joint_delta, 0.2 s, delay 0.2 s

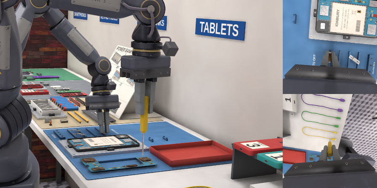R joints 41 -2 22 94 -18 82 -123, 348 -402 1075, 0 0 -100, -96 -27 0, 15. L joints -11 31 -16 105 8 45 83, 453 161 873, 0 -31 -95, -100 -2 0, 8. Torso joints 471. Base. Camera -86 -1355 1301, 40 90 -18, 92 -40 4

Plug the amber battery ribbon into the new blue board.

R500500500500500500500485 L496496499497498507504492 B500500500
